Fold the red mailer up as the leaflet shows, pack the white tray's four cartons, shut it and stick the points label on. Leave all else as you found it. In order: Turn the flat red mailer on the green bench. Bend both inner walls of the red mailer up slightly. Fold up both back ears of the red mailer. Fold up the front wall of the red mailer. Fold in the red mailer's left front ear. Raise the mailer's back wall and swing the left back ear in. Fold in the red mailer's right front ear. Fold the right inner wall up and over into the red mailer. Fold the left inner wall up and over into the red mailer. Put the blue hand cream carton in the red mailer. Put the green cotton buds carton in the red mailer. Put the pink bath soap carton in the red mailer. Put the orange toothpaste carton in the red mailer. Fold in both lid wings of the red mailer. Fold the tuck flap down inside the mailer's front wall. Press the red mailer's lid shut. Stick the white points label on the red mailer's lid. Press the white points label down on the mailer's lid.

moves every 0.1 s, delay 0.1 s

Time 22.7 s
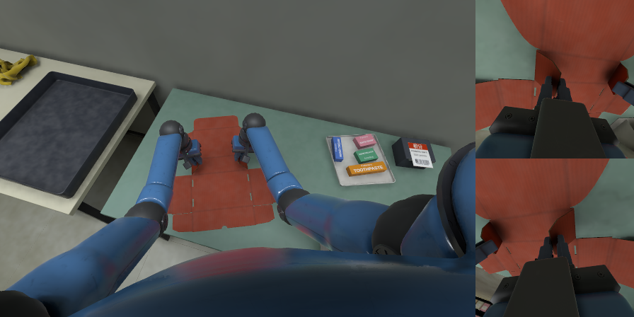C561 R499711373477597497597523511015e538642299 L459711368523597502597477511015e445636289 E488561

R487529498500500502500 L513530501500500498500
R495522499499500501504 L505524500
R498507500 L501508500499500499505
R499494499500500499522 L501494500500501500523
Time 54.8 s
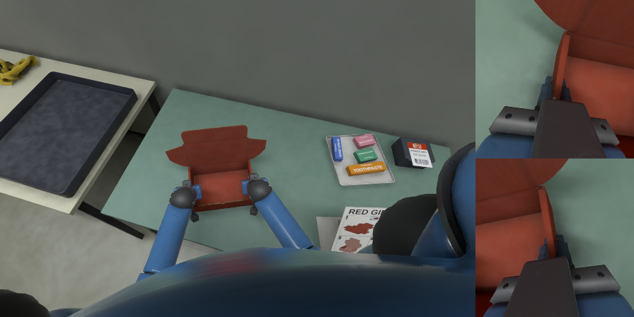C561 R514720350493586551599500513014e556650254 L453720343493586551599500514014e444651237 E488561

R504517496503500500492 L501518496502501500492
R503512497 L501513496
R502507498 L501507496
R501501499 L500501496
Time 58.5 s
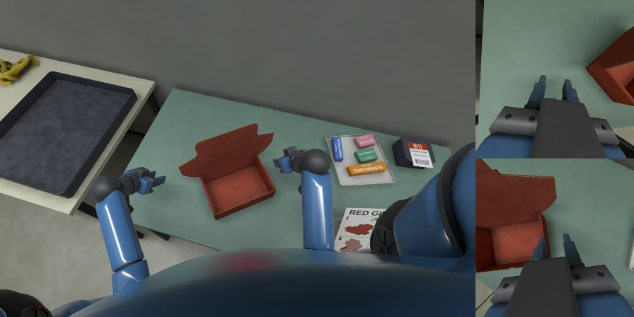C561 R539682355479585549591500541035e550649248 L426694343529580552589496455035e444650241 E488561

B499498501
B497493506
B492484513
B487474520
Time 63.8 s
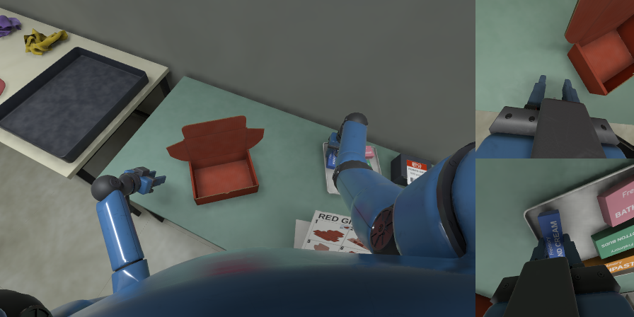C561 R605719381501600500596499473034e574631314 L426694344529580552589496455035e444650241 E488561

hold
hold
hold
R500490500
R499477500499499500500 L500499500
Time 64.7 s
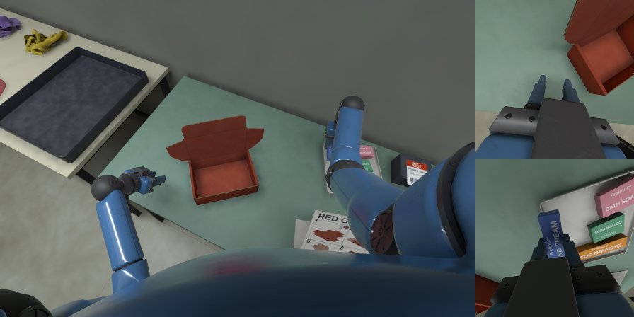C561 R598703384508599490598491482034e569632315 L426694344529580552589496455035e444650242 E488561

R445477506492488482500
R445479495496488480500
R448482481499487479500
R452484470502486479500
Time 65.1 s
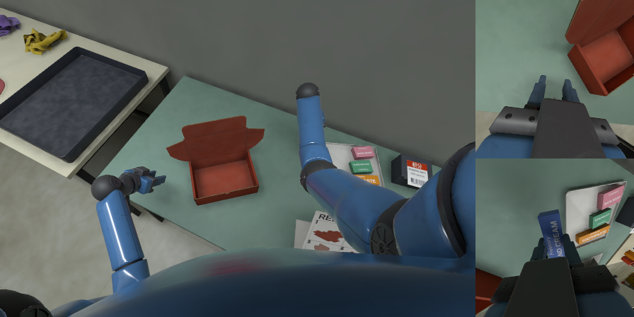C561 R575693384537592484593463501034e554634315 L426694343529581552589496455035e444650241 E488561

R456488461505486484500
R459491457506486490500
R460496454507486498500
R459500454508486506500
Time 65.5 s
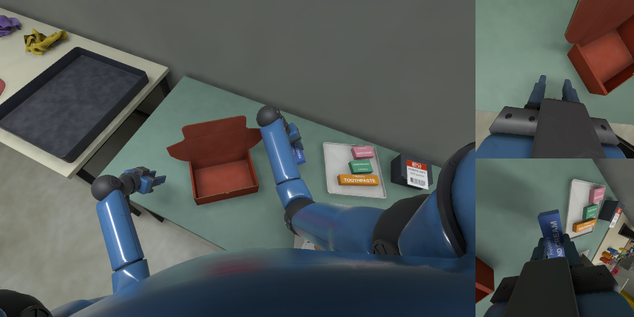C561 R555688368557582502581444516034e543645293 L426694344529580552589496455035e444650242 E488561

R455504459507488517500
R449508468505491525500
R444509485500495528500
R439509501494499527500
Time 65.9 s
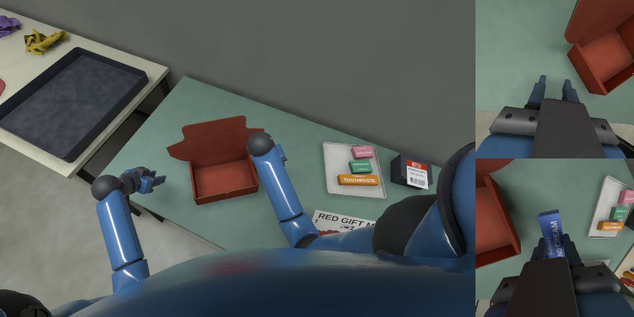C561 R534690352531593518590465525034e547650271 L426694344529580552589496455035e444650242 E488561

R437510511490502522500
R440512514489503517500
R454510511491503511500
R470506505494503507500
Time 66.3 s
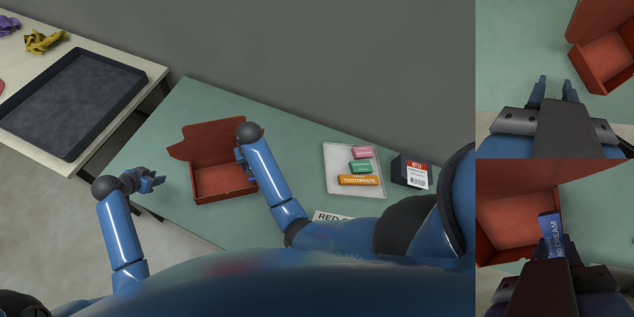C561 R509695355504600504597495525034e542648280 L426694344529581552589496455035e444650241 E488561

R485502501
hold
hold
hold
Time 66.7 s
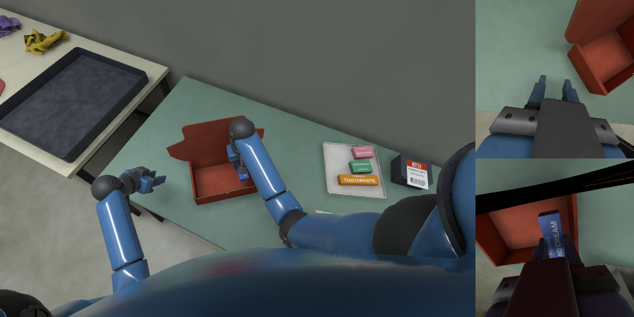C561 R503696356500600500597500523034e539647285 L426694344529580552589496455035e444650242 E488561

R500508502 L500500501500501499500
R500516503
R500524502
R500530501
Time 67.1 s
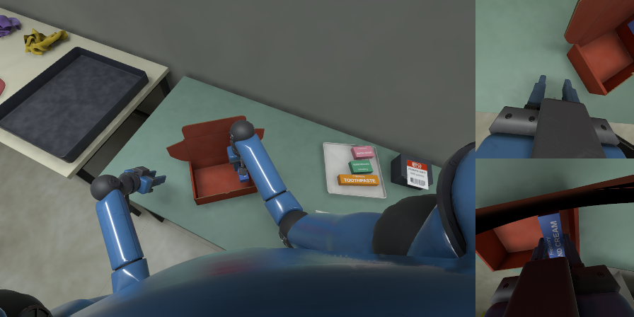C561 R503701357500600500597500523034e539647285 L427694344530580551589495455035e444650242 E488561

R500534500
R500533500
R500528499
R500521499
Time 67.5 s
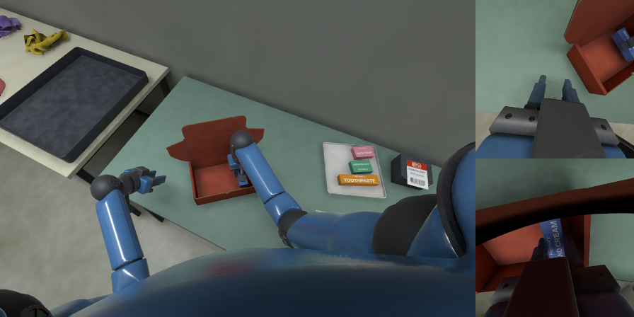C561 R503715357500600500597500523034e539647286 L426694344530580552589496455035e444650242 E488561

R500513500
R500507500500500500510
R500503500500500500509
hold
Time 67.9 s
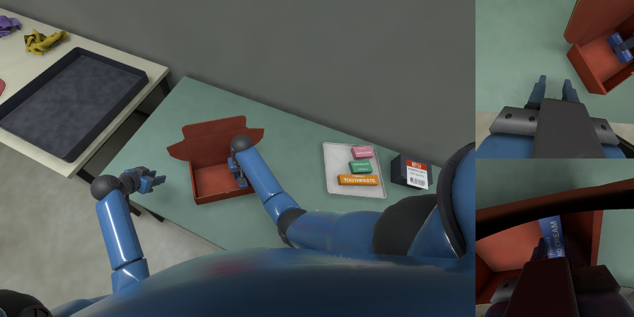C561 R503720357500600500597500523034e538646287 L426694344530580552589496455035e444650242 E488561

hold
L500500501
hold
hold
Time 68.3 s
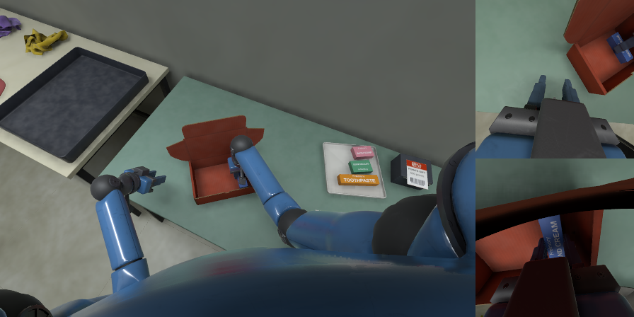C561 R503720357500600500597500523034e538646287 L426694344530580552589496455035e444650242 E488561

hold
hold
hold
hold
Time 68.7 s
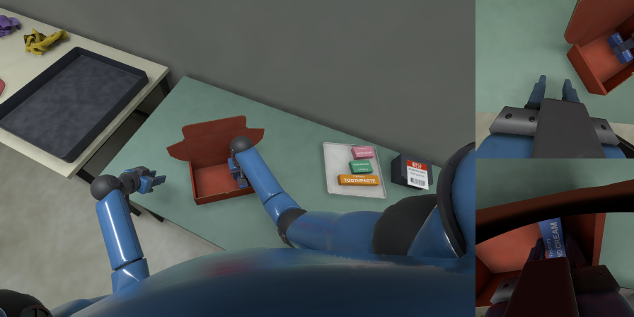C561 R503721357500600500597500523043e538646287 L427694344530580551589495455035e444650242 E488561

hold
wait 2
R500500499
hold
hold
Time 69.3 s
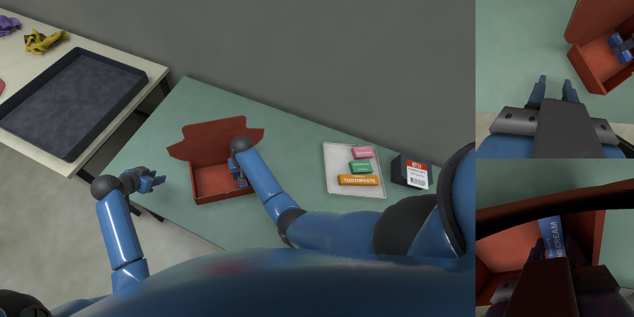C561 R503721357500600500597500523043e538646287 L426694344530580551589495455035e444650242 E488561

hold
R500488500 L500499500
R500474500
R501457500
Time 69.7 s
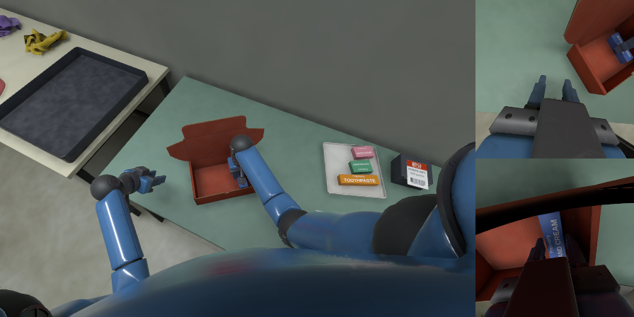C561 R503717357500600500597500523043e538647286 L426694344530580551589495455035e444650242 E488561

R504444499501502500500
R520444498504509502500
R538452496507516503500
R552462493508517503500 L501499500
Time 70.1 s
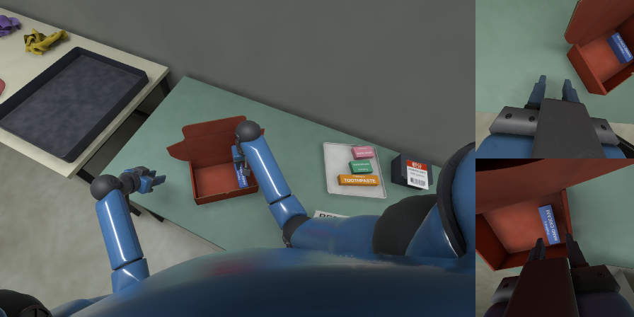C561 R509694356498600505599501514043e541648282 L427694344530580551589495455035e444650242 E488561

R559469492508515502516
R563475492507514502500
R564478491506513502500
R564480490506512501500
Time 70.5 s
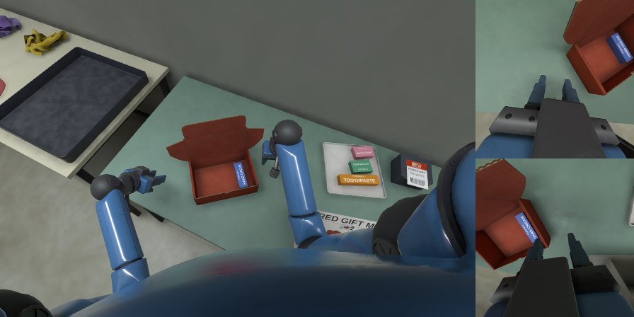C561 R534681353496598517600506492058e548650270 L426693344530580552589496455035e444650242 E488561

R564481489506511501500
R565483488507511501500
R566485487507512501500
R567488486506512502500
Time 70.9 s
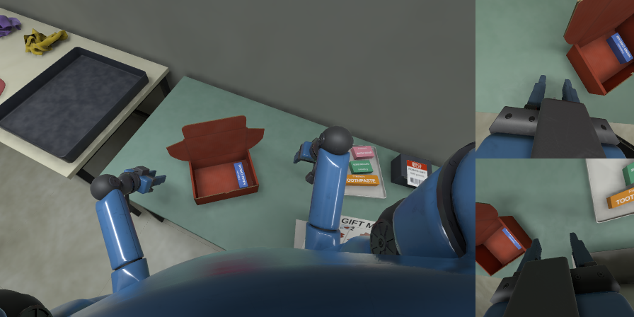C561 R562673348496596527597510477059e550650262 L427694344530580552589495455035e444650242 E488561

R567490486506512502500
R567491485507512502500
R566493484507512503500
R567495483506512503500
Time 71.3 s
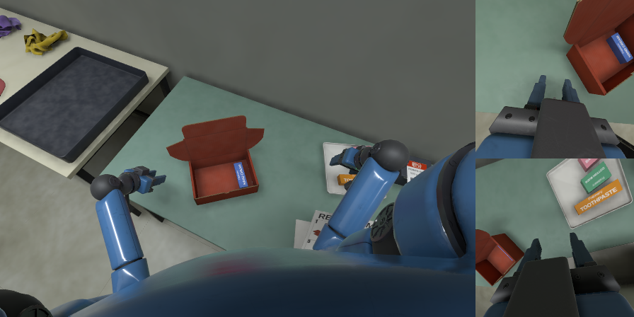C561 R591668342497593537591518462059e550650262 L427694344530580552589495455035e444650242 E488561

R567496482505512504500
R567497482505513505500
R567499483505513506500
R567500483504513507500
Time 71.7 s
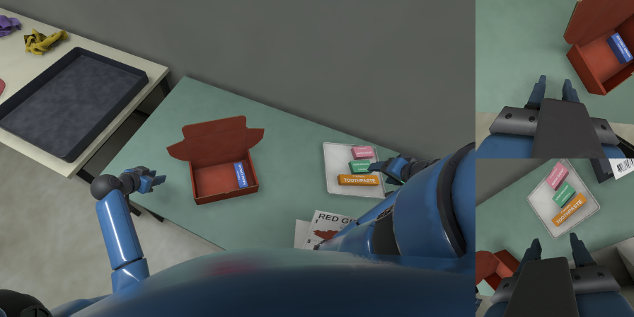C561 R619667334498589545581528448059e558650268 L427694344530580552589495455035e444650242 E488561

R567500483502513508500
R567502485500514509500
R566505490498515510500
R561511501493517512500 L500500500
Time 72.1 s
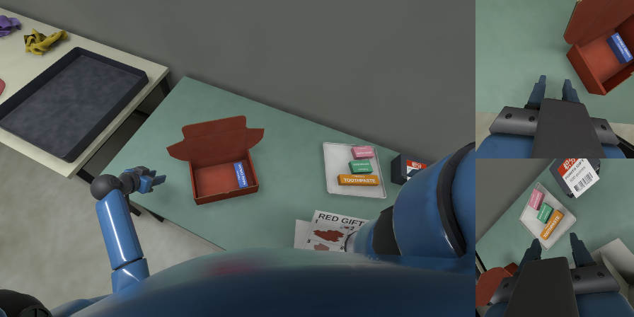C561 R648667328495588548564540434059e578646273 L427694344530580552589495455035e444650242 E488561

R553518513488519512500
R530527531485520508500
R503534545484519503500
R483536549485516499500
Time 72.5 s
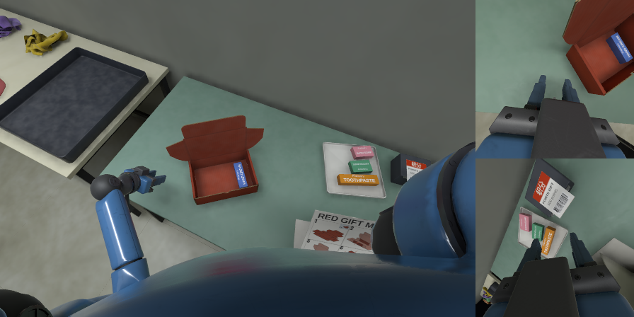C561 R665677337492594534537534414059e597635283 L426693344530580552589496455035e443650242 E488561

R472535547487514496500
R465535543489513494500
R461535538490512492500
R458535532490511492500
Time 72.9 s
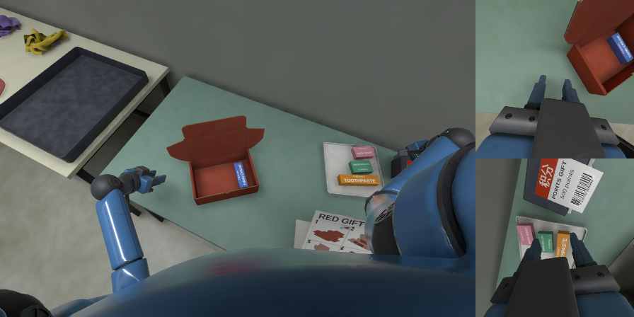C561 R653693356503599515519514403059e591634294 L427694344530580551589495455035e444650242 E488561

R457534527491510492500
R465526519494508493500
R476518512496506495500
R488509506498503497500
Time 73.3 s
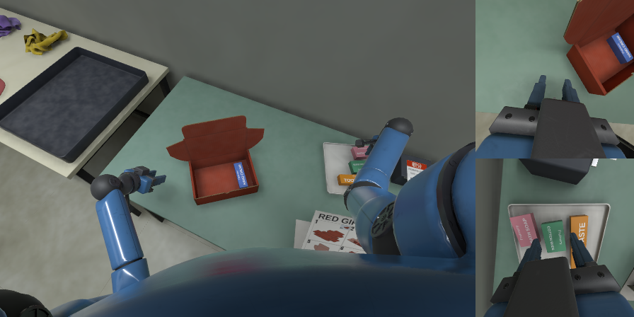C561 R636706367516599502507501400059e580636301 L427694344530580551589495455035e444650242 E488561

hold
hold
hold
R499510499 L500500500501500500500
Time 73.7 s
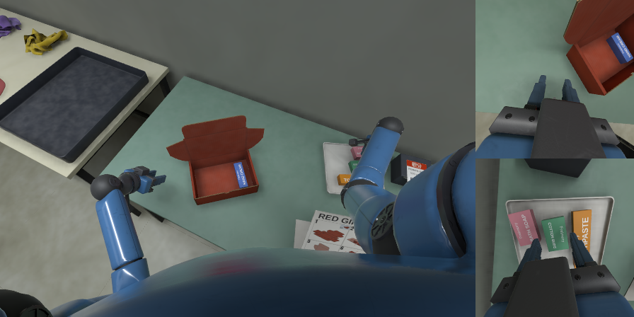C561 R634707368518598501505500400059e578636303 L427694344530580552589496455035e444650242 E488561

R499520499500499501500 L500499501
R499525499
R500525500501499500492
R500520500
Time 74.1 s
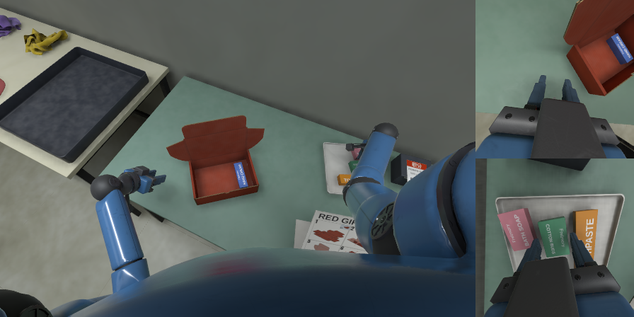C561 R634716367517599501506500400059e580635304 L427693344530580552589496455035e444650242 E488561

R500512500
R500505500
R500501500
hold
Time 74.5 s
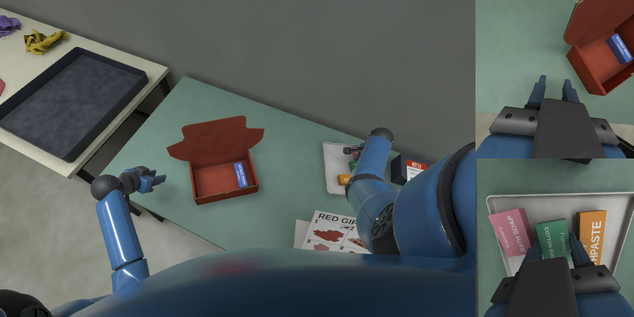C561 R634721368517599502506501400054e581634306 L427693344530580552589496455035e444650242 E488561

hold
R500501499500500500496
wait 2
R500490500
R498478501499499499500
R488465508496496496500
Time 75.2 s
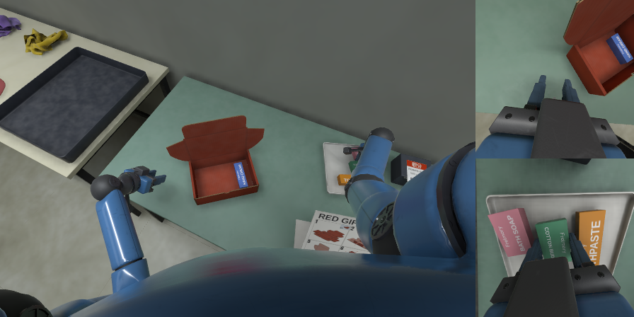C561 R634719367517599502506500400054e580634305 L427693344530580552589496455035e444650242 E488561

R474458514492493493500
R462460520491492492500
R454466524492493493500
R450470526493493493500
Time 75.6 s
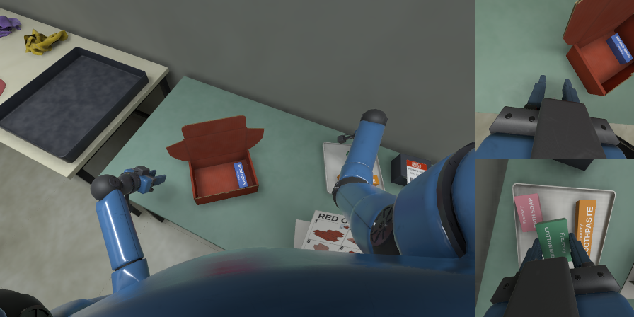C561 R624703373526596495515491402054e572637306 L427693344530580552589496455035e444650242 E488561

R449473526495493494500
R447475523497493495500
R446475521498493494500
R445476518499493494500
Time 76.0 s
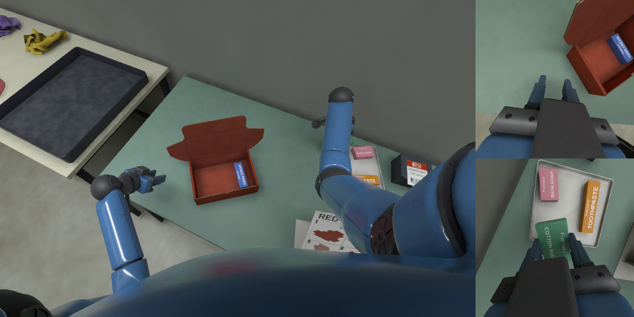C561 R601691384536593491524481405054e562635311 L427693344530580552589496455035e444650242 E488561

R443476514500492494500
R442477507501490494500
R442479500503488493500
R445481488504486493500
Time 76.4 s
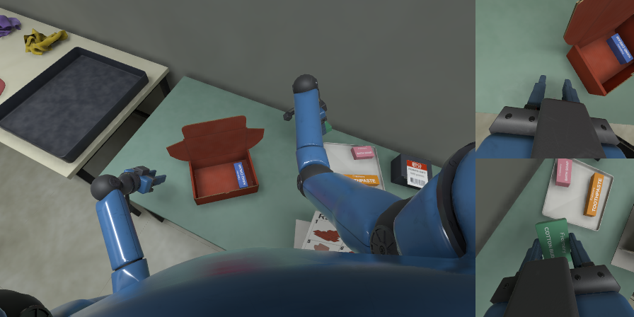C561 R576680390546589496534478408054e550636312 L427693344530580552589496455035e444650242 E488561

R447485477505485494500
R451490467505483496500
R454495460504481498500
R456500456502480500500
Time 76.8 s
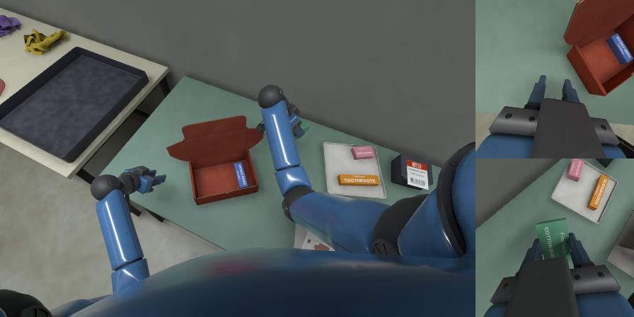C561 R552673381552584514553481417054e541643297 L427693344530580552589496455035e444650242 E488561

R456504455500480502500
R455509457497479505500
R453513460494477507500
R450516464492476508500
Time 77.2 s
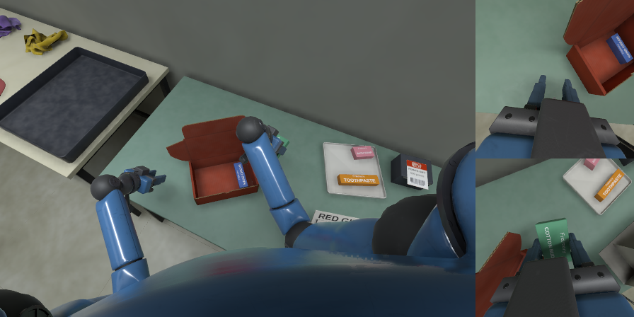C561 R532675362543585530576484437054e543649277 L427693344530580552589496455035e444650242 E488561

R447519470491476509500
R444521478490476509500
R441522486489476509500
R440523494490477508500
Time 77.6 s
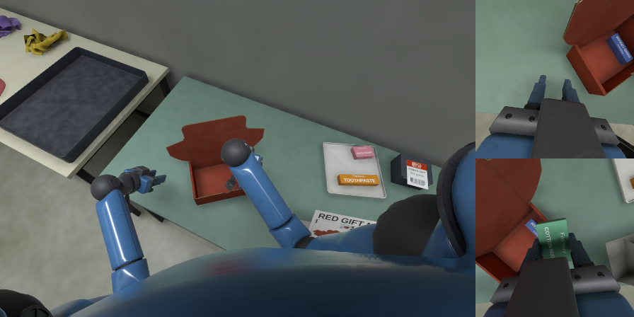C561 R509682348521593531595488470054e544650270 L427693344530580552589496455035e444650242 E488561

R439523500491477507500
R440523504492478506500
R443522506493479505500
R457517505495484504500
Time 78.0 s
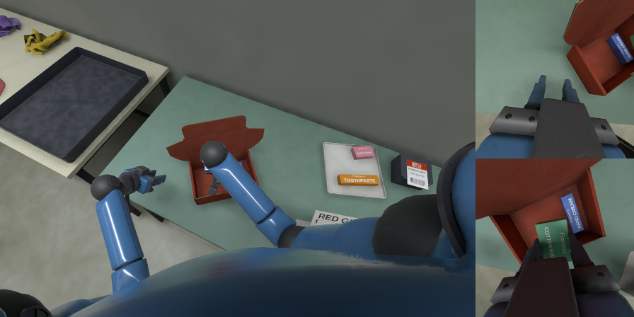C561 R483692347504598522600495505054e536648277 L427693344530580552589496455035e444650242 E488561

R472511504497490503500
R487506502499495502500
R496502501
R500500500
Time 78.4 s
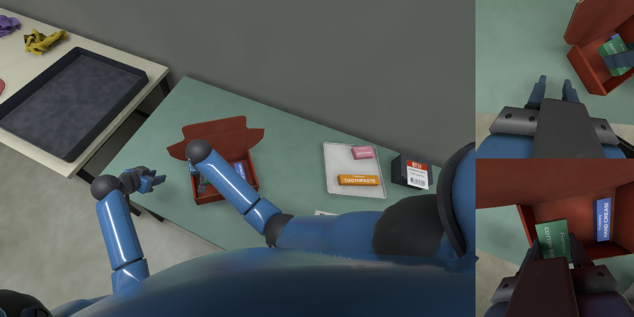C561 R470698348497599517597499522054e529646283 L427693344530580552589496455035e444650242 E488561

hold
L500500500
R500505500e500505500 L500505500e500505501
R500513500e500513500 L500513500e500513501
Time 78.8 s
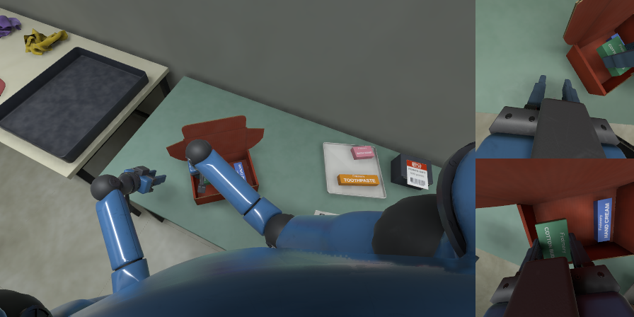C561 R470698349496598517597500523054e529646283 L427693344530580552589496455035e444650242 E488561

R500520500e500519500 L500520500e500519500
R500524500e500521500 L500524500e500521500
R500525500e500521500 L500525500e500521500
R500522500e500521500 L500522500e500521500
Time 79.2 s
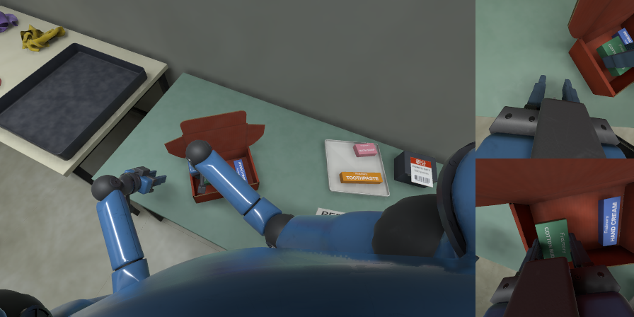C561 R470699349496598517597500523054e529646283 L427695344530580552589496455035e444650242 E488561

R500519500e500521500 L500519500e500521500
R500514500e500521500 L500514500e500521501
R500506500e500513501 L500506500e500514501
hold
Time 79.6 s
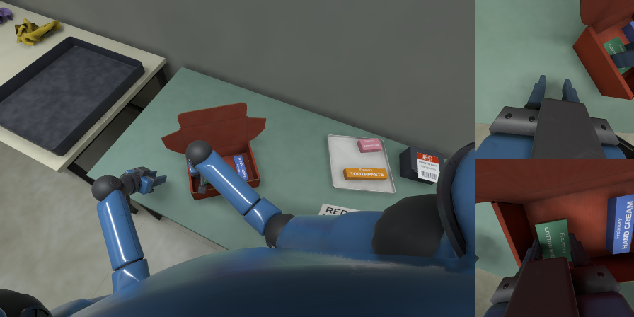C561 R470698349496598517597500523054e529646283 L427694344530580552589496455035e444650242 E488561

hold
hold
hold
R501503500
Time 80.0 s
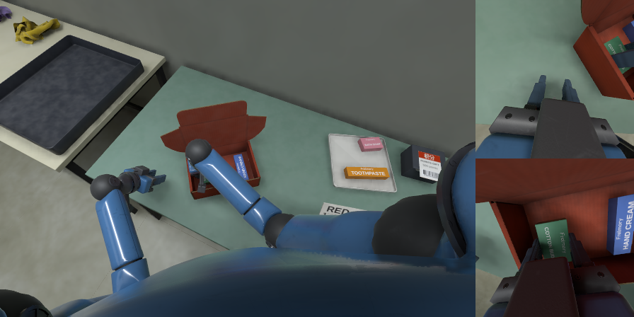C561 R470697349496598517597500523054e529646283 L427693344530580552589496455035e444650242 E488561

R501507500
R500512500
R499514500
R499512500
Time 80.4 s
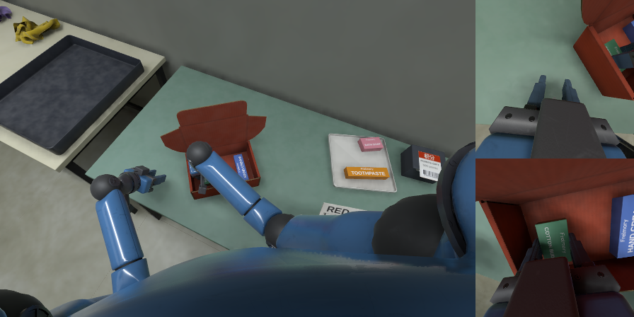C561 R470701349496599517597500522054e529646283 L427693344530580552589496455035e444650242 E488561

R500508500500499501510
R500504500500499500509
R500504500500500500500
L500500501
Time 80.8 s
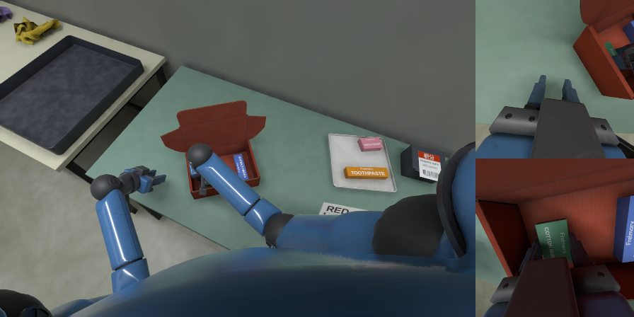C561 R469704349496598517597500523055e529646284 L427693345530580552589496455035e444650242 E488561

hold
hold
hold
hold
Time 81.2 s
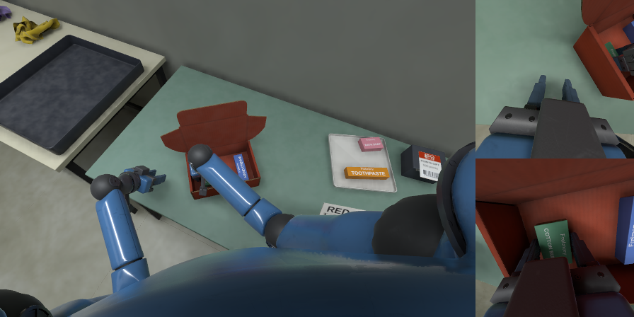C561 R470705349496598517597500523063e529646283 L427693344530580552589496455035e444650242 E488561

hold
hold
R501489500
R501476500
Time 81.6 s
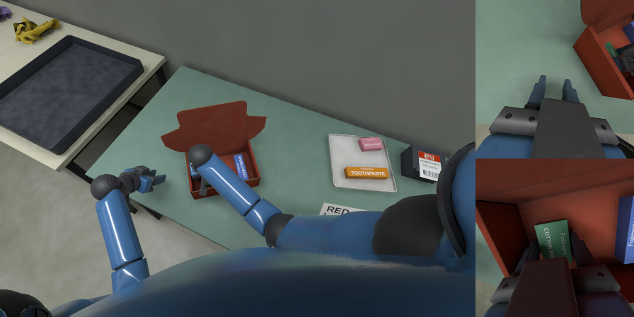C561 R470704349496598517597500523063e529646283 L427693344530580552589496455035e444650242 E488561

R500458500 L501499500
R501446499501501499500
R509448496510504495500
R520459492519508490500
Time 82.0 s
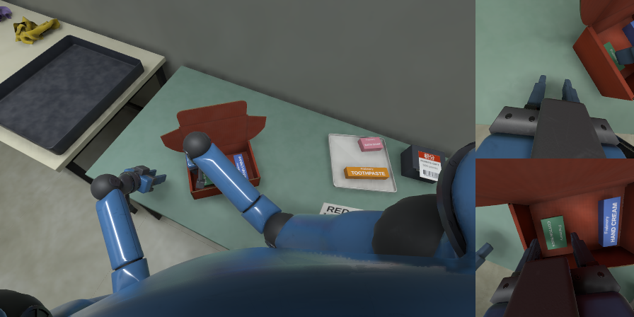C561 R470685349497598520598499522063e529645284 L427693345530580552589496455035e444650242 E488561

R536469486523511489500
R550475483525513489513
R559478484523514490500
R562479489519514491500
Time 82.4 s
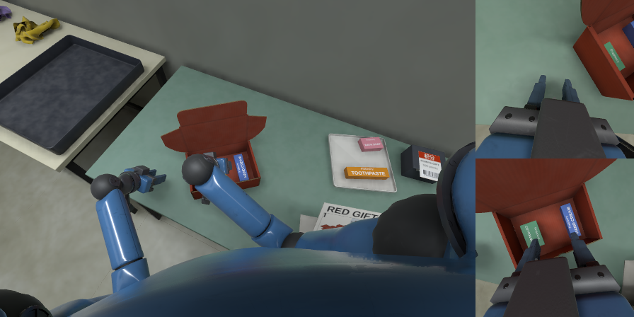C561 R488672343518585550598479501063e537649272 L427693345530580552589496455035e444650242 E488561

R562478497515515491500
R560475505513516491500
R557473516511518492500
R553472526509518493500
